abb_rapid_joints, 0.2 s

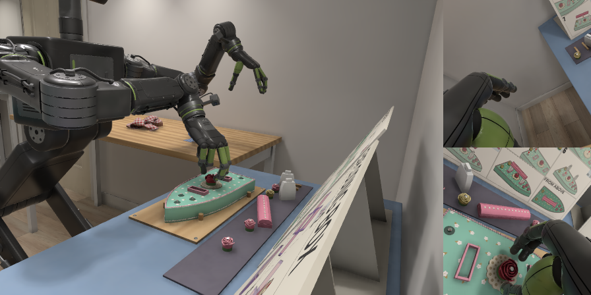R joints 80 18 -85 101 -135 100 -82, 509 -34 856, -1 0 -100, 94 -35 -1, 39, tips 15 20 124, 24 75 125, 6 73 125, -10 42 59, -22 40 54. L joints 63 66 -23 111 72 -102 29, 450 369 1045, 0 0 -100, -100 0 0, 96, tips 15 12 123, 21 -106 124, 4 -106 125, -13 -107 122, -28 -104 102. Torso joints 328. Base. Camera 809 -707 1104, -37 90 -24, 92 39 6
T_ROB_R: MoveAbsJ [80.4,18.4,-84.9,100.7,-135.0,100.1,-82.3], vmax, fine, tool0;
T_ROB_R: g_MoveTo 38.6;
T_ROB_R: Set_thumb [15.3,20.2,124.4];
T_ROB_R: Set_index [23.8,74.6,125.1];
T_ROB_R: Set_middle [5.6,73.0,124.9];
T_ROB_R: Set_ring [-9.9,41.6,59.3];
T_ROB_R: Set_little [-21.7,40.2,53.6];
T_ROB_L: MoveAbsJ [62.9,66.0,-22.8,111.2,71.5,-102.2,29.2], vmax, fine, tool0;
T_ROB_L: g_MoveTo 96.0;
T_ROB_L: Set_thumb [15.0,12.0,123.1];
T_ROB_L: Set_index [21.1,-105.6,124.2];
T_ROB_L: Set_middle [4.0,-106.2,125.3];
T_ROB_L: Set_ring [-12.6,-106.9,121.5];
T_ROB_L: Set_little [-28.2,-104.4,102.2];
Set_torso [328.4];
Set_base [0.0,0.0,0.0];

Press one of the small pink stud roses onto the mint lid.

T_ROB_R: MoveAbsJ [85.8,18.9,-85.1,100.6,-129.7,100.4,-82.9], vmax, fine, tool0;
T_ROB_R: g_MoveTo 30.9;
T_ROB_R: Set_thumb [15.4,23.8,124.4];
T_ROB_R: Set_index [23.4,69.4,125.0];
T_ROB_R: Set_middle [6.1,69.8,124.9];
T_ROB_R: Set_ring [-9.9,40.2,64.5];
T_ROB_R: Set_little [-20.9,39.7,58.2];
Set_base [0.0,-0.2,0.0];
